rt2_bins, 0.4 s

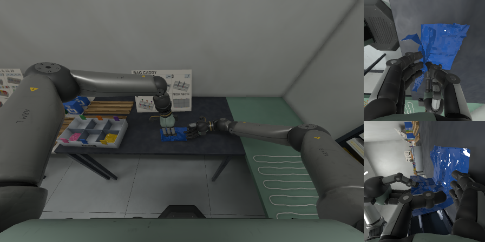R 584 -12 833, 1 98 -21, 0 -21 -98, 19, tips 0 27 111, 23 64 147, 0 64 147, -23 64 147. L 547 58 857, -3 -13 -99, 100 -7 -3, 0, tips 0 10 145, 23 -11 147, 0 -8 146, -23 -10 147. Base. Head 0 49. Camera 133 -1 1430, 66 0 -75, 0 -100 0

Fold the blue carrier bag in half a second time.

0 128 128 128 128 128 128 213 128 128 128 128 128 128 128 128 128 128 128 128 149 126 128 129 142 125 255 128 128 128 128 128 128 128 128 128 128 128 128 128 128 128 128 128
